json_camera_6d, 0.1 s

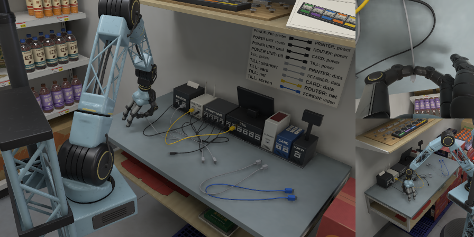R -181 -10 1647, -11 78 61, -87 22 -44, 0, tips 0 -15 158, 30 96 175, 0 8 160, -30 95 176. Base. Camera 851, 2 -87 -49
{"arm": {"position": [-0.181, -0.010, 1.647], "rotation": [0.476, 0.584, -0.658, -0.872, 0.217, -0.438], "gripper": 0.000, "thumb": [0.000, -0.015, 0.158], "index": [0.030, 0.096, 0.175], "middle": [0.000, 0.008, 0.160], "ring": [-0.030, 0.095, 0.176]}, "base": [0.000, 0.000, 0.000]}

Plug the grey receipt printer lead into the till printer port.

{"arm": {"position": [-0.164, -0.015, 1.621], "rotation": [0.393, 0.616, -0.683, -0.903, 0.119, -0.412], "gripper": 0.000, "thumb": [0.000, -0.009, 0.155], "index": [0.030, 0.095, 0.176], "middle": [0.000, 0.000, 0.155], "ring": [-0.030, 0.095, 0.176]}, "base": [0.000, 0.000, 0.000]}
